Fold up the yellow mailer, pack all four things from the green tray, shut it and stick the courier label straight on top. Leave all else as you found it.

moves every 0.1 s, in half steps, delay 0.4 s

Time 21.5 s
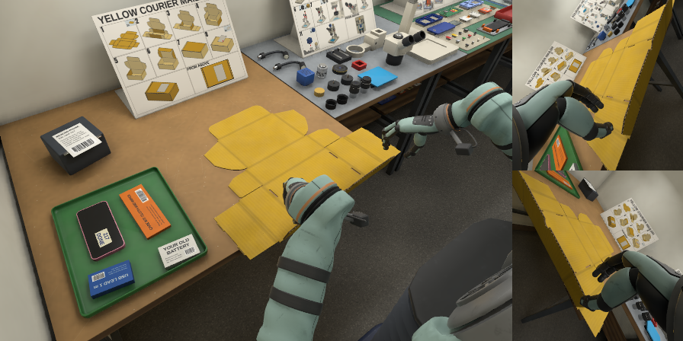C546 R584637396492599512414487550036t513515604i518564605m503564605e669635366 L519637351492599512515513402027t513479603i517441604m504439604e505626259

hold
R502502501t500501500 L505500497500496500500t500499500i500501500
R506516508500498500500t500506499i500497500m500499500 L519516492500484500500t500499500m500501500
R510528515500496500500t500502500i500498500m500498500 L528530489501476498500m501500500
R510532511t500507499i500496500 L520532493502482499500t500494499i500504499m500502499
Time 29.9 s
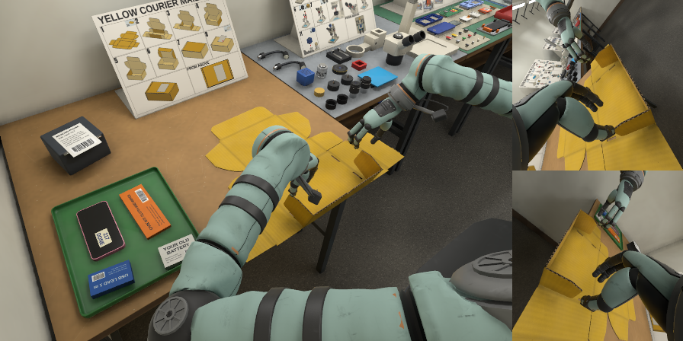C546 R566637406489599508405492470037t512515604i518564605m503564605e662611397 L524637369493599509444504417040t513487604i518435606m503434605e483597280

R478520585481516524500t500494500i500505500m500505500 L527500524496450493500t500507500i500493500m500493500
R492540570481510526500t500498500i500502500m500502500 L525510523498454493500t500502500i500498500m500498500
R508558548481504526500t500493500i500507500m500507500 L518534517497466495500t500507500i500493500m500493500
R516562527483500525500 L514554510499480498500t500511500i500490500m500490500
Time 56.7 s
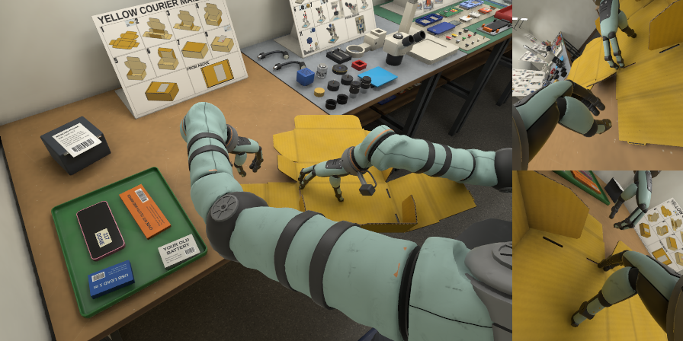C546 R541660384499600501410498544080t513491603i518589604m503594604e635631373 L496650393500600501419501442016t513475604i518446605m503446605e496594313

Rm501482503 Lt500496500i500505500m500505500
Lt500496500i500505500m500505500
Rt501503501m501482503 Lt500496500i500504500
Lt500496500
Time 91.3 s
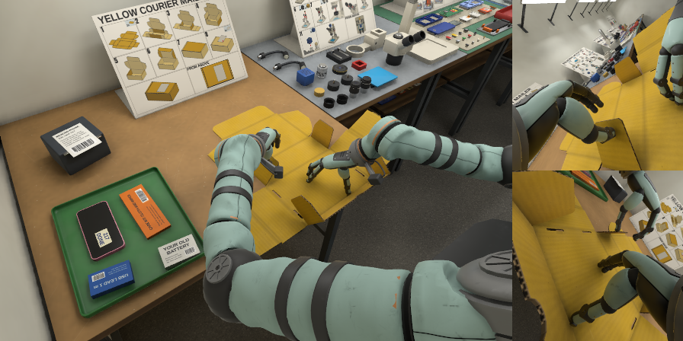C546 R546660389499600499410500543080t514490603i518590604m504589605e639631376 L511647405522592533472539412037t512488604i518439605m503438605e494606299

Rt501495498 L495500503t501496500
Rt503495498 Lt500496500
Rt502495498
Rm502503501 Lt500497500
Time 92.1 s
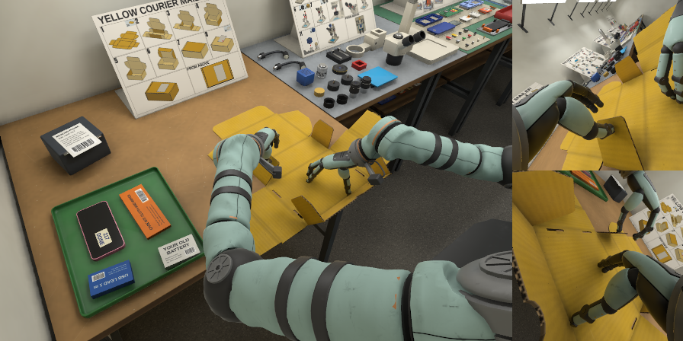C546 R546660389499600499410500543080t513490602i518590604m503589605e639631376 L510647405522592534472539412032t513483605i518439605m503438605e494606299

hold
Rt501495498m502503500
Rt499495498 Lt500500499
Rt503495498
Rt502495498
Lt499500500
Rt501495498m502503502
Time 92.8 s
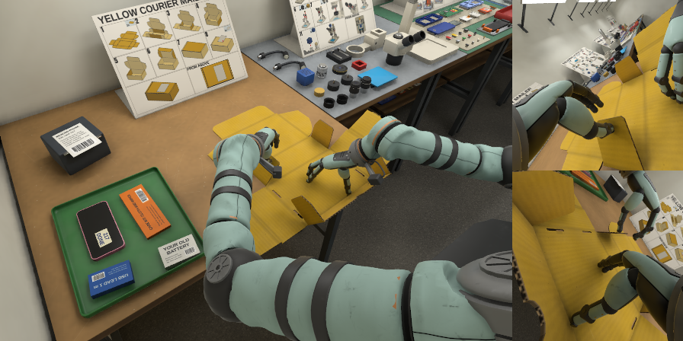C546 R546660389499600499410500543080t513490602i518590604m503590605e639631376 L510647405522592534472539412031t513482605i518439605m503438605e494606299

Rt499496498
Rt503495499
Rt503495499
Rt502496499
hold
Rt499497498 Lt501500500
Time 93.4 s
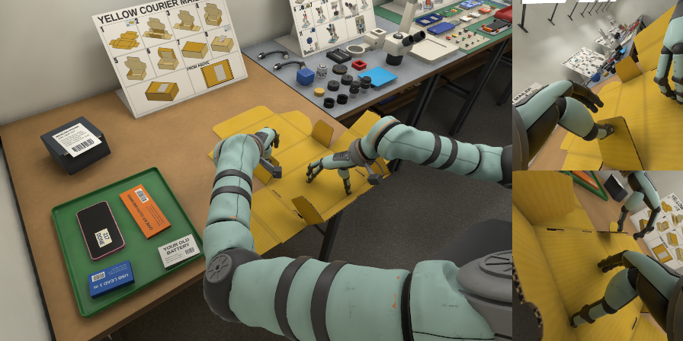C546 R546660389500600499410500543080t513490602i518590604m503590605e639631376 L510647405522592534472539412032t512483604i518439605m503438605e494606299

R500518500t502497498 L507508506
R497514503t498497499m502504502 L517522513t501499500
R497514505t503498500 L521532516t501497500i500501500
Rt500501502m501505501 L519534515t501491499i499505500m500502500
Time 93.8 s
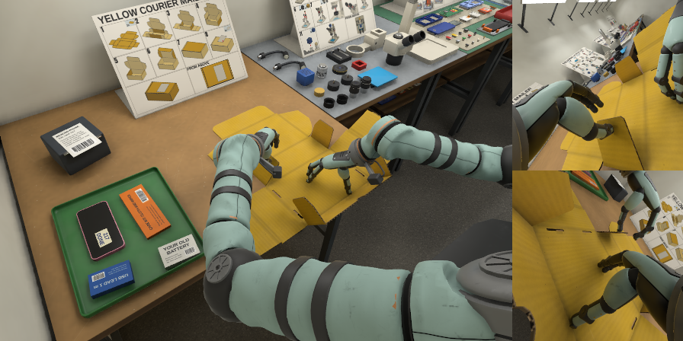C546 R546660389500600498410500543080t513489602i518590604m503590605e639631376 L510647405522592534472539412031t512483604i518439605m503438605e494606299

Rt501503502 L512524509t501485496i499509498m500505499
Rt501503501m500507499 L505510503t500502500i500499500m500501500
Rt499502501m500508499 Lt499507501
Lt499512503i501495502
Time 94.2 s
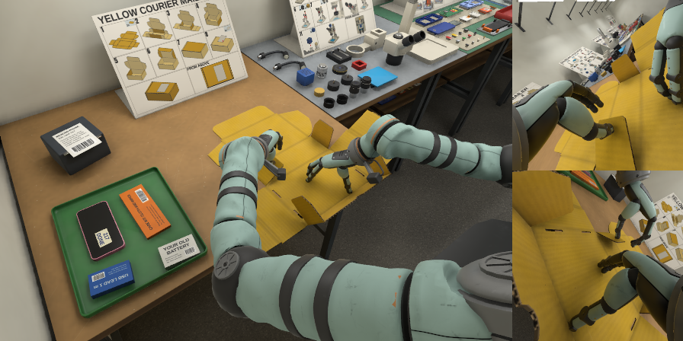C546 R546659389500600498410501543080t513486601i518590604m504587606e639631376 L513651407522592533472539412031t513482604i518439605m503438605e497609301

L493482494496510507500t500512502i500496501m500497501
Rm500509499 L485458486492526516500t500508501i500499501m500498501
L477456479490538522500t500507500i500498500m500498500
Rm499509499 L472468474486544523500t500500499i500501500m500501500
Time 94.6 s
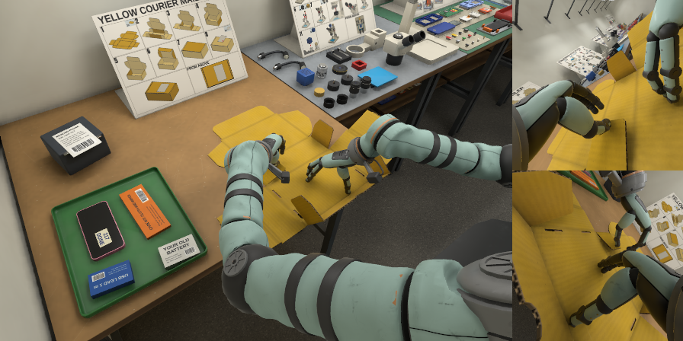C546 R546659389500600498410501543080t514489603i518590604m504587606e639630376 L515654408522591534472539412023t513477603i518441605m503441605e500610303

Rm499510499 L468482471481544524500t500496500m500501500
L464494472479542523500t500497500i500503500
L464510480478536521500t500494500m500503500
Rm499511499 L466526489476530519500t500496499i500503499m500501499
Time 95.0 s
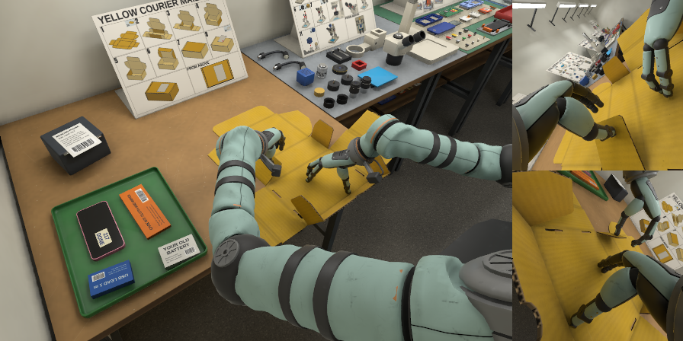C546 R546659389500600498410501543080t513489603i518590604m504588605e639630376 L512648405517595526453531417037t512488605i518438606m503438605e496604304

L475522493482520514500t501484497i500510498m500505499
Lt500496500i500505500m500503500
Lt500497500i500504500m500504500
Lt500500501i500503501m500504501
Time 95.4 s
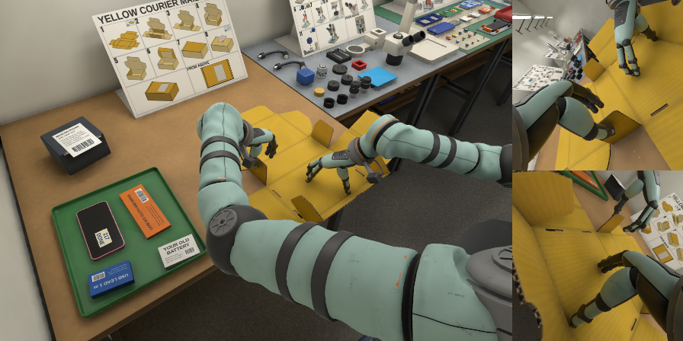C546 R546659389500600498410501543080t513489603i518590604m504588605e639630376 L504647399506599508426510433032t513485605i518440606m503439605e496597311

Rm499505500 Lt500497500i500504500m500504500
Rm500504500 Li500505500m500505500
Rm500503500 Lt500496500i500506500m500505500
Rm500502501 Lt500496500i500505500m500505500
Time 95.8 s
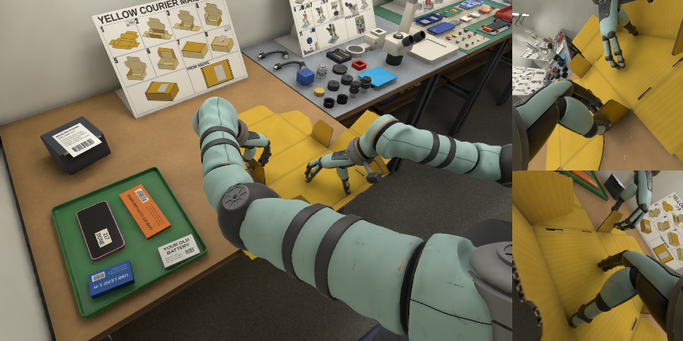C546 R545660389500600498410501543080t513489603i518590604m503593605e639631376 L501650398500600500420500439019t513477604i518447605m503444605e499594317

Li500505500m500505500
Rm500501501 Lt500496500i500505500m500505500
Rm500500501 Lt500496500m500505500
Lt500496500m500505500
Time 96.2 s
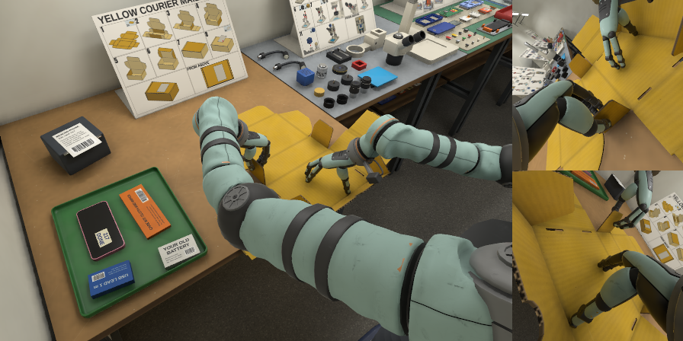C546 R546660389500600498410501543080t513489603i518590604m503593605e639631376 L501650397500600500421500439011t513474604i518452605m503449605e499594317

Rm500499501 Lt501491497i499508497m501503498
Lt503477489i498518491m501507495
Rm500498501 Lt505465478i497526484m501511492
Rm500497502 Lt505464476i497526483
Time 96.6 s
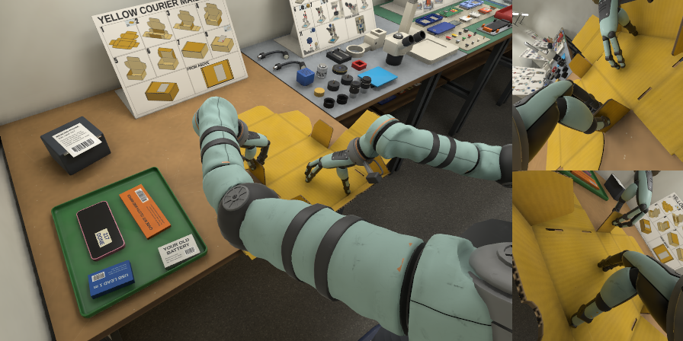C546 R545660389500600498410501543080t513489603i518590604m503593605e639631376 L501650397500600500421500439002t513470604i518456606m503455605e499594317

Lt505464477i497527483m500511494
Rm499497502
Rm499496502
hold
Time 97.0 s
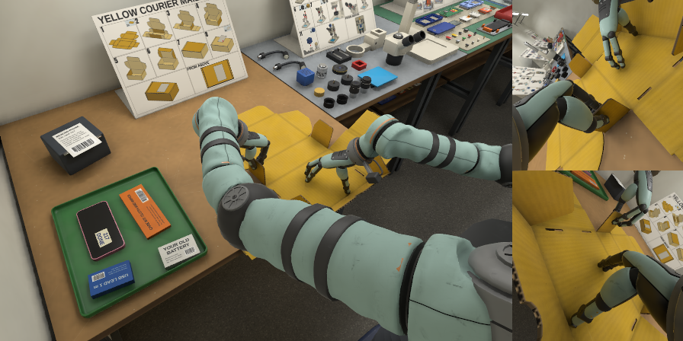C546 R545660389500600498410501543080t513489603i518590604m503593604e639631376 L501650398500600500421500439000t513467604i517458605m504457604e499594317

Rm500495502
Rm500494503
hold
Rm500494503
Rm500493503
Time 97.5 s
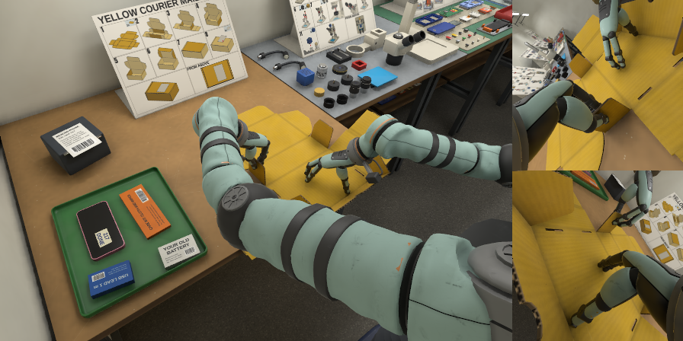C546 R545660389500600498410501543080t513489603i518590604m503592605e639630376 L501650398500600500421500439000t513467604i518458605m506457604e499594317

R497504510496496493500
R492490523496490493500m500492502
R492486523 L500498500500504500500
Rm499499500 L501498498500506500500
Rm500504499 L503498497500508500500
Rm500505498 L503498497500510500500
R501496498500498500500 L503498497
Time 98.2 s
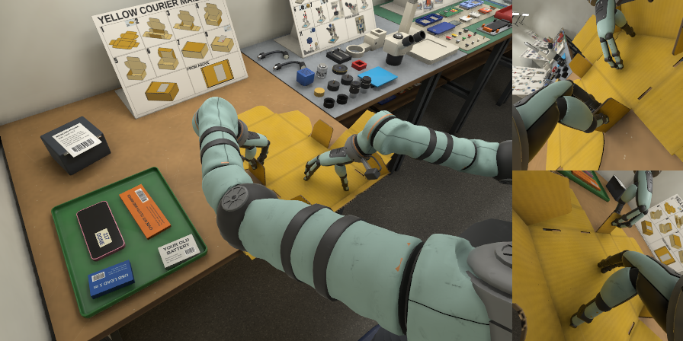C546 R544659392502600497408503539080t513489603i518590604m504587607e637629378 L501650398500600500421500439000t513467604i518458605m506457604e498594317

hold
R501502496500502500500 L503498497499502502500
R502508492500506500500
R501512488500506500500
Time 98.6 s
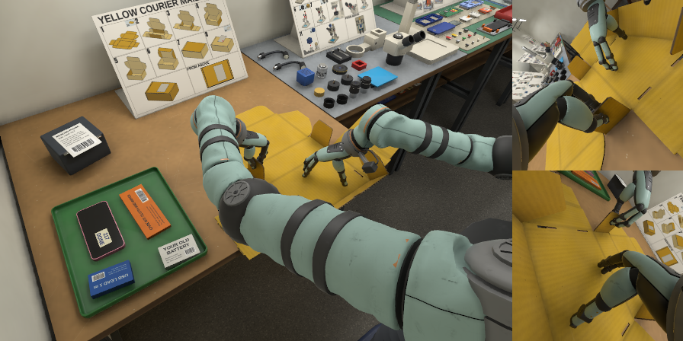C546 R544658393503600496408504539080t513489603i518590604m503588606e636628379 L501650398501600500417501444000t514467604i518458605m506458604e500594319

R501512488500506500500
R502516486500506500500
R502520486499506498500
R501520488m503497502
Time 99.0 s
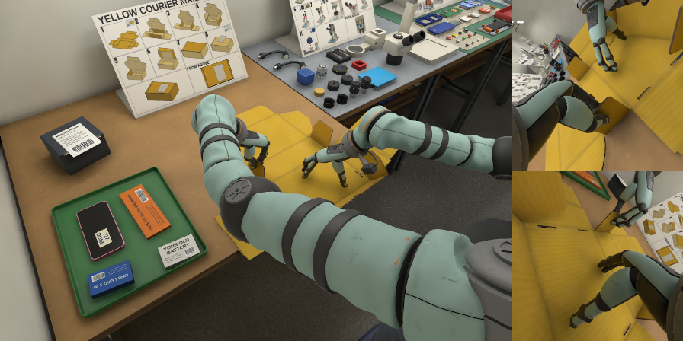C546 R544658393503600496408504539080t513489603i518590604m503589605e636628379 L501650398500600500416500445000t514467604i518458605m506458604e500593319

hold
Rm504494504 Lt506465477
Ri499499500
Rm505493504
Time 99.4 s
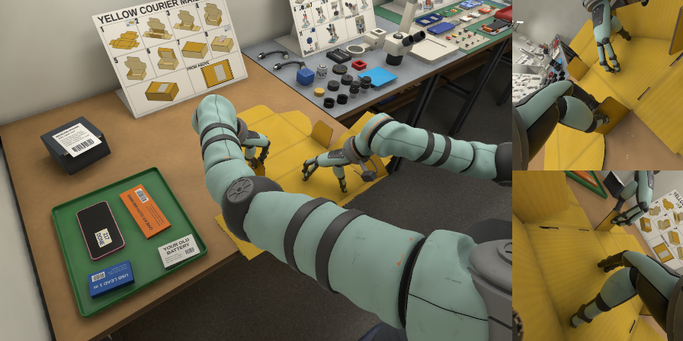C546 R544660390501600498411502545080t513489603i518590604m500593603e636630376 L501650398500600500416500445000t514467604i518458605m506458604e500593319

Rm506492504 L503494490509496504500
Rm506491504 L508486477519494513500e447512426
Rm506491504 L515482467525494517500
Rm506490504 L519482466528494518500
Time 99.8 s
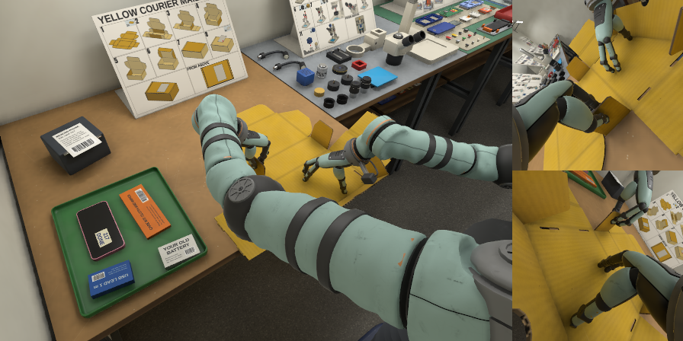C546 R544660390500600499411500546080t513489603i518589604m500593603e637630375 L501650398500600500416500445000t514467603i518458605m506458604e500593319

L523484467528496518500
L525486467526500517500
L528482466526500517500
Rm502495503 L530488466528500520500
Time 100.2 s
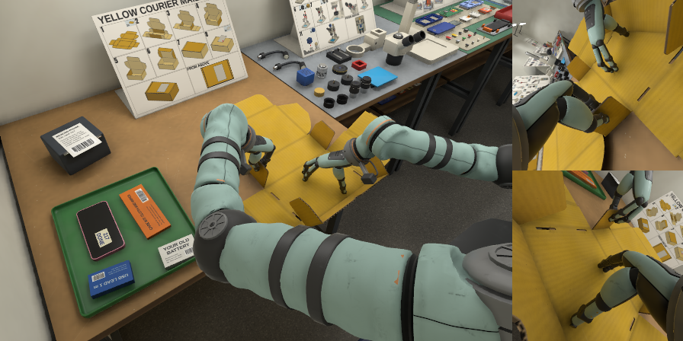C546 R543660390499600499411500545080t513489603i517589604m503591605e637631375 L503649393489598514419499441000t514467603i518458605m506458604e492595306

Rm501497503 L529496468528502520500
Ri500501500m500499503 L529504470526502517500
Rm499502502 L529512470526500519500
Rm498503502 L526520472526500519500
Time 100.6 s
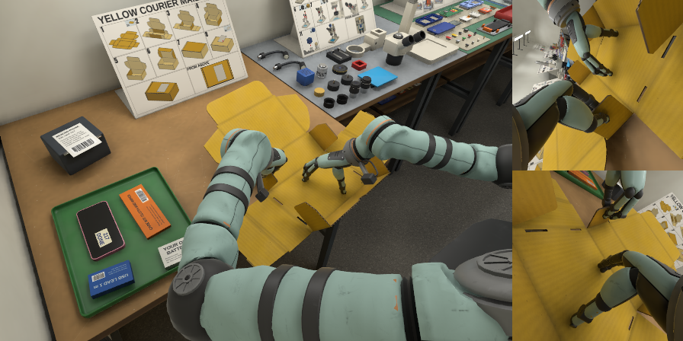C546 R543660389499600499411500545080t513489603i517589604m507586605e637630375 L506647387476592531420500440000t515467603i518458605m506458604e486598290

R503496503m498504502 L518520480517500513500
R503458505t500502501i500498501m497502502 L508514492
R512428503494508500500m496501500 L502510499
R533422492493516511500t500501500i500497501m497501498e519502499
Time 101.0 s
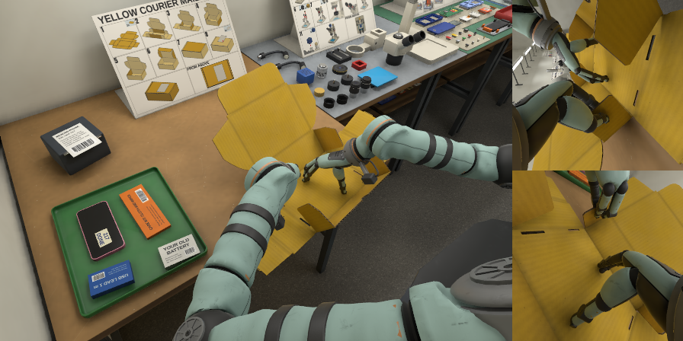C546 R543659389499600499410500544080t513489603i518589604m508584606e637630376 L512648381462576552420500440000t514467603i518458605m506458604e487605278

R555432481491524518500t500502501i500499501
R566446476491528525500t500514503i499492502m500496498
R568468468496526524500t500504501i500498500m500498499
R566490462501522521500t500503500i500497500m500497499
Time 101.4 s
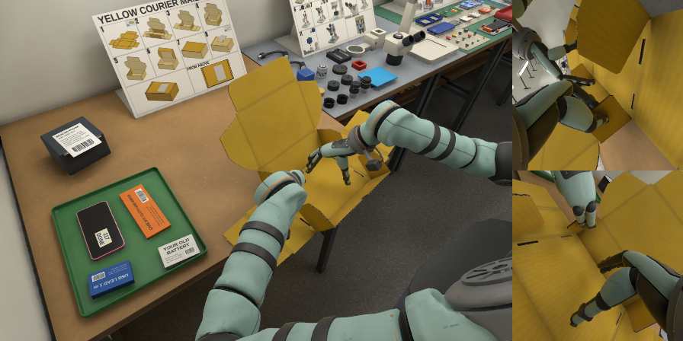C546 R545649389499600495412501548080t513491604i518588605m504587608e635630376 L513649380459571557420501440000t514466603i518458606m506458604e490611273

R552512466502516517500t500502500i500499500m500499500
R534528480501510513500t500514501i500491501m500495500
R520540495500506508500t500499500i500500499m500498500
R509542506498504506500t500506500i500496500m500497500
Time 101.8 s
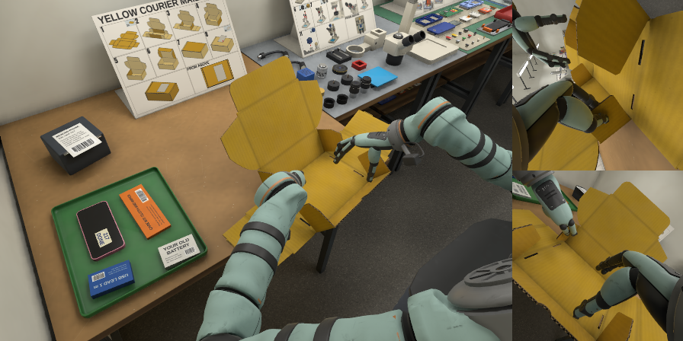C546 R558640383480598493424489564073t513498606i518582606m504585605e648635370 L513649379458571557420501440000t514466603i518458606m506458604e490610273

R497530518491502504500t500491498i500505499m500501500
R489512526484502500500
R488502530477502494500m500501500e476490537 Li496528482
R488500528470502490500
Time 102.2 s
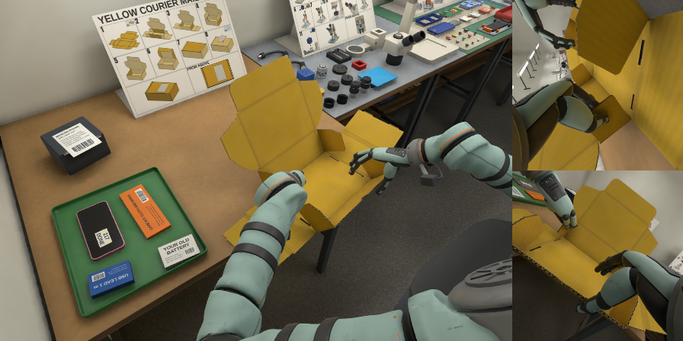C546 R564646380472596496430482569062t513505606i518577606m503582605e661638361 L513649379458571557420501440000t514466603i518458606m506458604e490610273

R493504519464504486500
R499508510459504483500i500501500
R502512507457506482500
R502512507458506481500t499500501
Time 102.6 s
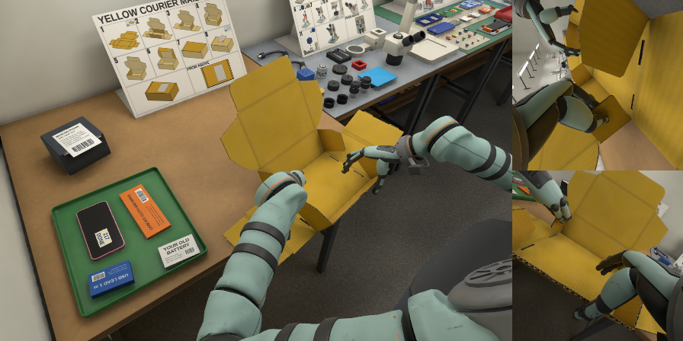C546 R562650385473595482431494572073t513496604i518582605m503583605e660636365 L513649379458571557420501440000t514466603i518458606m506458604e490610273

R500516506465504483500
R498522506478502488500
R496516507485500488500t499503501
R496506507484498483500t500504501i500498501m499500501
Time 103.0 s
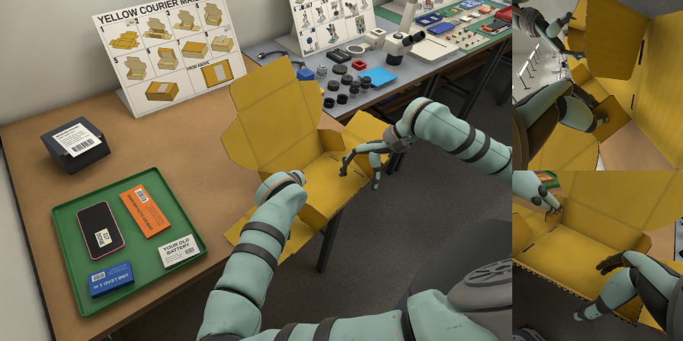C546 R562653387483587454435526572075t513495604i518583605m503583605e653634371 L513649379458571557420501440000t514467603i518458606m506458604e490611273

R497502505481496478500t500509502i500495501m499499501
R495500505479494476500t500510502i500494501
R494500507479494476500t500511502i500494500
R494498509479496476500t500510502i500497500
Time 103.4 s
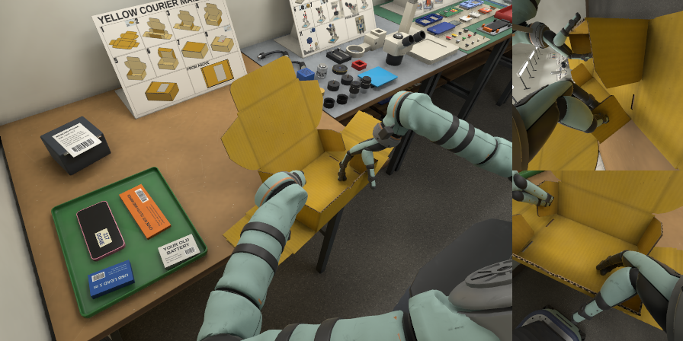C546 R562655388492579440440544566075t513493604i518583605m505580604e648631376 L513649379458571557420501440000t514467603i518458606m506458604e490611273

R496498507484498483500t500506502i500501500m499503501
Rt500504501i500504500m499503500
Rt500503501
hold
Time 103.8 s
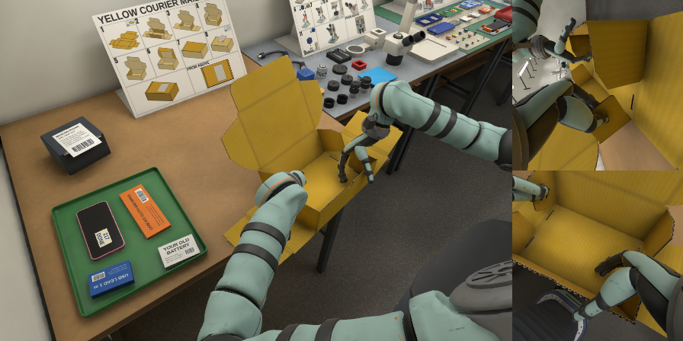C546 R561653389506570429446562557069t513495605i518576606m505578605e641626383 L513649379458571557420501440000t514467603i518458606m506458604e490611273

R499504502501500498500t500510502i500498500m499502500
Rt500512502i500497500m499501500 L504510493
R502504501i500497500 L506512485
Rt500509502i500499500m499502500 L509512482
R502504501t500505501i500502500m499503500 L509512482
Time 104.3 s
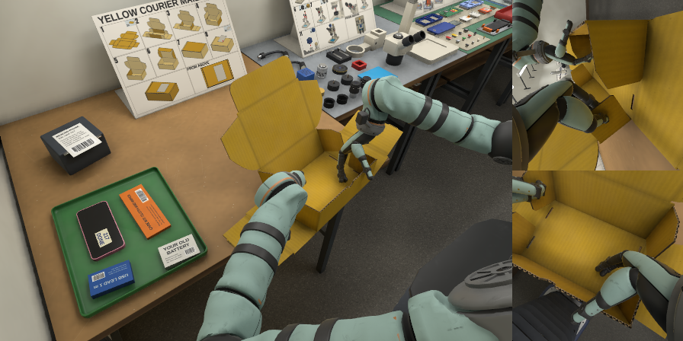C546 R561653389510566426449567553074t513493604i518580606m505578605e638623386 L513649379458571557420501440000t514467603i518458606m506458604e490611273

Rt500503501i500503500m499504501 L511514482
Rt500503501i500504500 L512516485
L506514493
Rt501504501i500502499m499505500 L499510504
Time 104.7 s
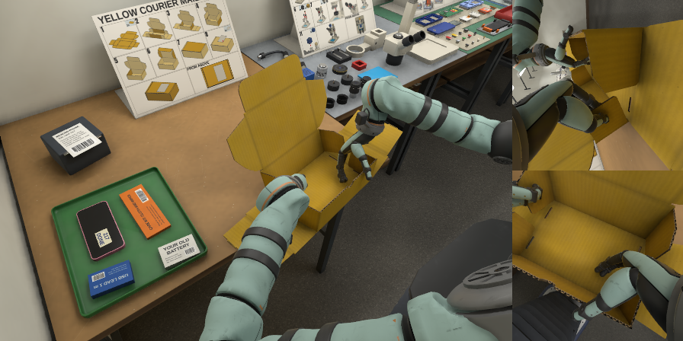C546 R561653389510566426449567554069t513495605i518576606m505577605e638623386 L514649377458571557420501440000t514467603i518458606m506458604e491611271

R502506499500502500500t501507502i500499500m499504500 L494506513
R505506495503504503500t501512502i500495500m499502500 L492508516498500499500
R506506493503506503500t501514503i500494501m499501500 L489510518498502501500
R506506493503506503500t501509502i500497500m499502500 L489514520498504501500
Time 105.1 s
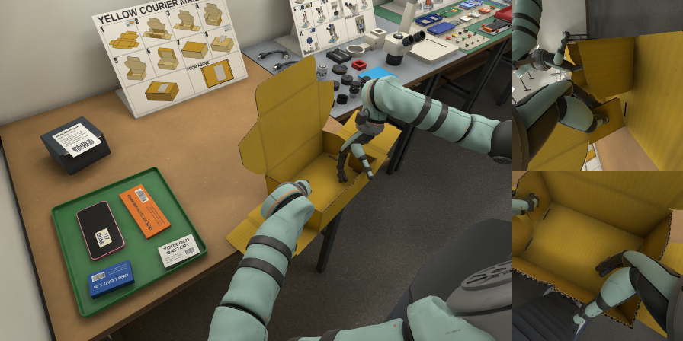C546 R561653389510566426449567554075t512492604i518581606m505577605e638623386 L516651375459571557420501440000t514467603i518458606m506458604e492613269

R503506497503504503500t500503501i500502500 L486516521498506499500
R502506499t499500500i500504499m499503500 L487514519500506500500
Rt499499499i500504499 L490514514
Rm499503500 L494514509498502501500
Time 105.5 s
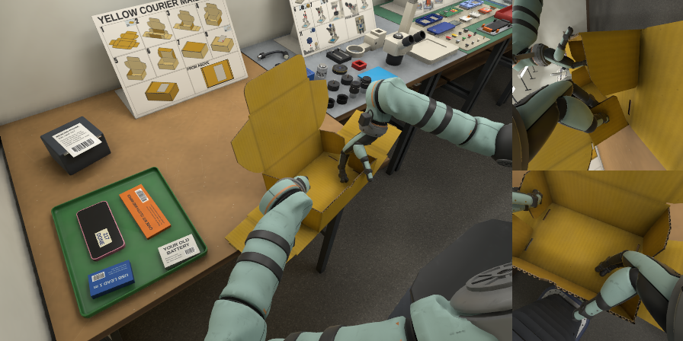C546 R561653389507568427449565556069t513496605i518578606m505578605e639624385 L516650377459571557419501441000t514466603i518457606m506458604e491612271

Rt499499500i500502500
Rt500500499i500499500m499502500
Rt500501500i500499500
Rt500502500
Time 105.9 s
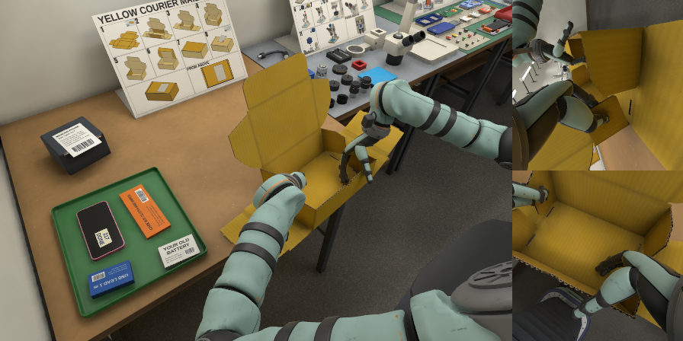C546 R561653388504569428449563558068t513498606i518579606m505578605e641625384 L514650380460570560417501444000t515466603i518458606m506458604e490610274

L495516503498496499500
L497514497498490499500
Rm498502501 L500512494498486499500
L500510494498486499500
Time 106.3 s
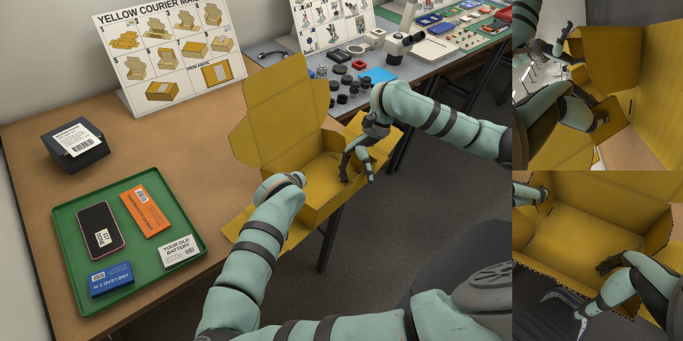C546 R562653388504570428449563559069t513497605i518580606m505578605e641625384 L514650380460570560417501444000t515467603i518458606m506458604e490610274

L501510490498486499500
L504510486498488501500
L506512485498492501500t505466478i496527483m499512493
L506514485
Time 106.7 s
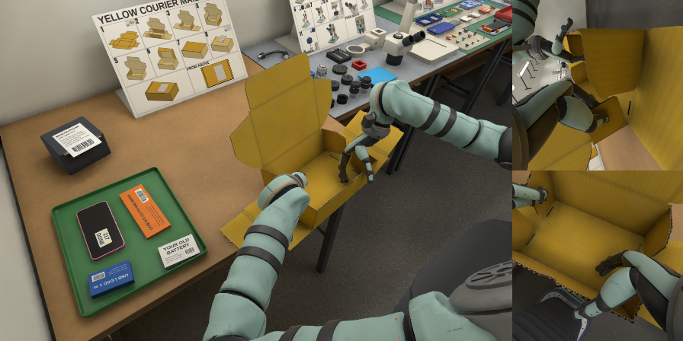C546 R561654388504569428449563558068t513497605i518579606m505577605e641625384 L514650380457570557421501439000t514466603i518458606m506458604e492613273

Rt500501500 L506518485
L504518485
L503520488
L500520494
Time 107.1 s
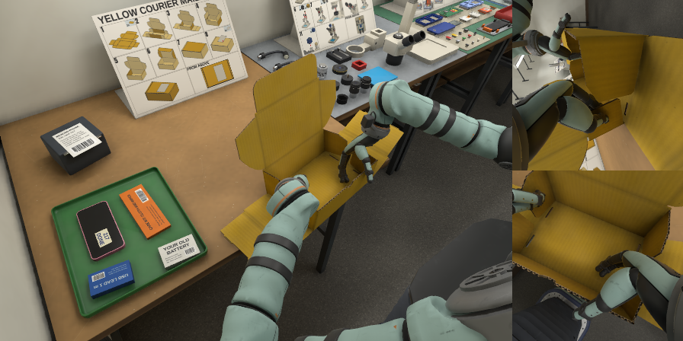C546 R561654388504569428449563558069t513497605i518579606m505576605e641625384 L515651378452570553426501433000t513466603i518458605m505457604e496618270

L499520498
L497522497
L496520499498498499500
L496518501501498502500
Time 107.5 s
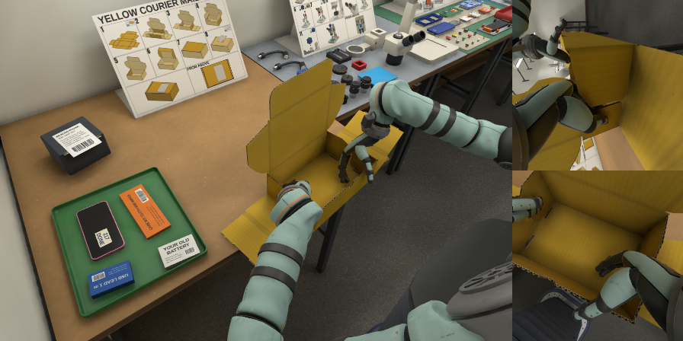C546 R561654388504569428449563558069t513497605i518579606m505576605e641625384 L516653375452569554426501433000t512467603i518458605m502458604e498619268

L495516503502498507500
L493514504502500507500
L492512506504500507500
L492512506504498507500
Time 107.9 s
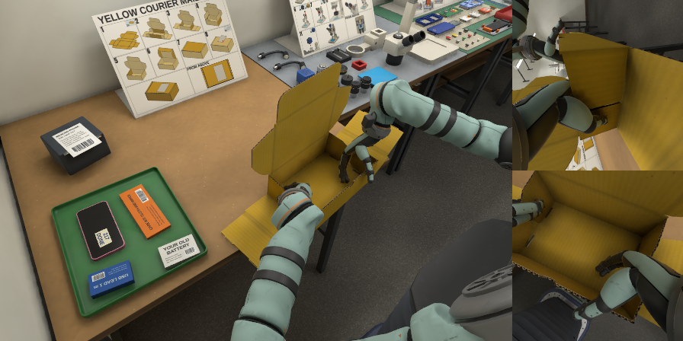C546 R562653388504569428449563558069t513497605i518579606m505577605e641625384 L516655375452569554426501433000t511467603i518458605m502457604e498620267

L493512504503498505500
hold
Rt500501500m499502500
hold
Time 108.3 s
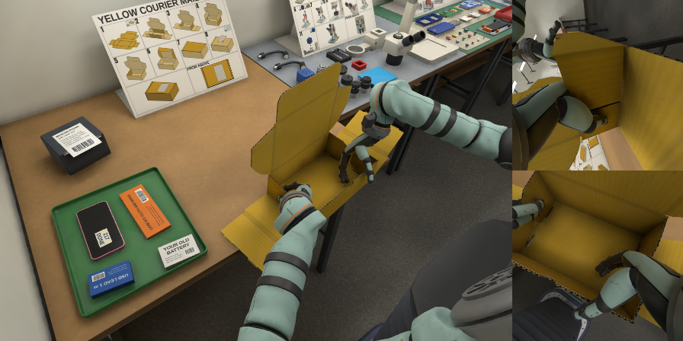C546 R562653388504569428449563558069t513497605i518579606m505577605e641625384 L516654375448563558426501433000t511467603i518458605m502457604e501622266

L493510504
R501504498498504499500 L492508508498502501500
R501504498498508499500 L489506511499504502500
R501504496499508498500 L488506513499506502500
R502504494501508498500 L490504514499508502500
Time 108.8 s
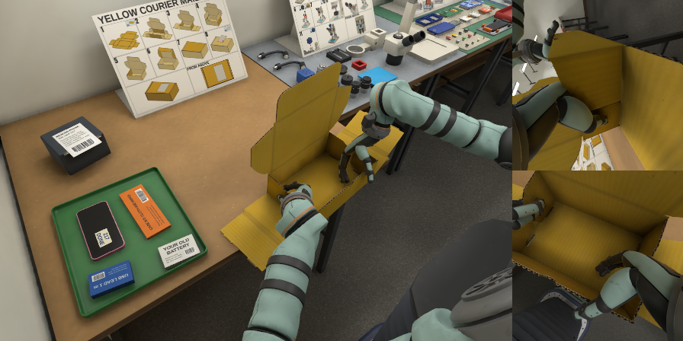C546 R562653388504569428449563558068t513497605i518579606m505577605e641625384 L516654376447561559426501433000t512467603i518458605m502457604e502623265

R501504496500510500500t500501500i500499500e503508488 L490504514499510502500
R503504497498510499500t500499500i500503500m498506501e503510488 L490506514499510502500
R503504495499510498500t500501500i500499500m498502501 L492506514498510501500
R502504494501510498500t500499500i500503500m498506500 L492506516498508501500
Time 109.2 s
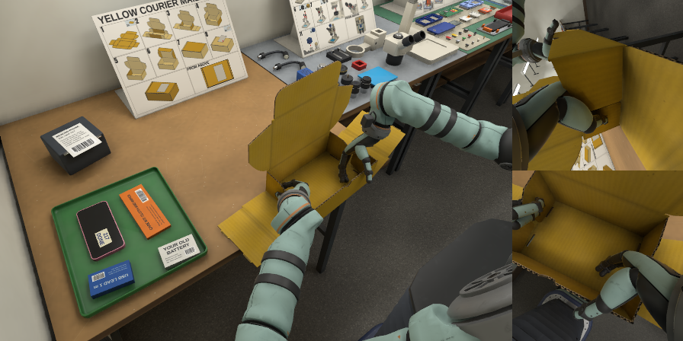C546 R561654388501569428452564560068t513497605i518579606m505576605e642625384 L515654378449561561424501435000t512467603i518458605m502457604e499621267

R501504496498508499500t500499500m498506500 L493506513501506502500
R503504497498504499500t500498500m498508500 L497508503505502505500
Rm498509500 L498508499505500505500
Rm497509500 L499508498505500505500
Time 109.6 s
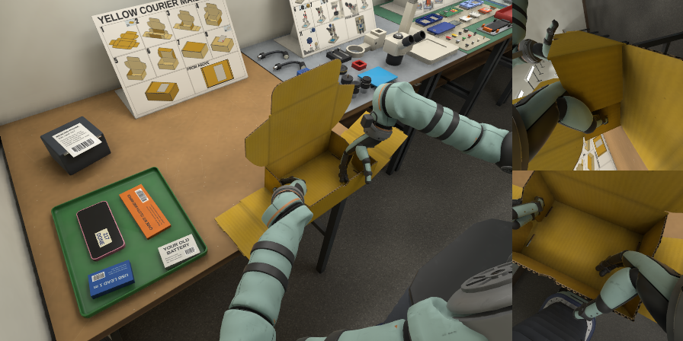C546 R561653388495569428456563564069t513497605i518581606m505577605e642627382 L514654381453560565419501441000t512467603i518458605m502458604e495616271

Rm497510500 L499510498505500505500t505465478
R502506499m496511500
Rm496512500 L499510498
Rm496513500
